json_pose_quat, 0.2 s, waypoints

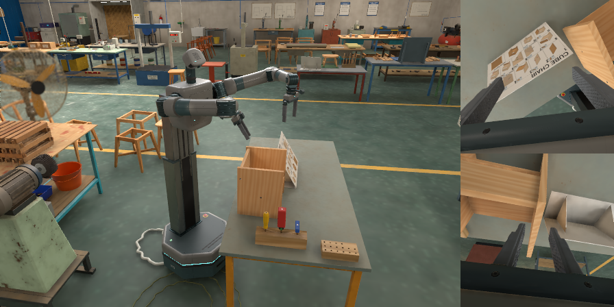R 408 146 407, 44 24 -87, -48 88 0, 45. L 554 424 488, 0 0 -100, 0 -100 0, 128. Base. Camera 1539 -1425 1220, -57 70 -44, 78 63 -1
{"right": {"position": [0.408, 0.146, 0.407], "rotation": [0.249, -0.240, 0.936, 0.063], "gripper": 0.045}, "left": {"position": [0.554, 0.424, 0.488], "rotation": [0.001, 1.000, 0.001, 0.000], "gripper": 0.128}, "base": [0.000, 0.000, 0.000]}

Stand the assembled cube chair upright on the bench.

{"done": true}
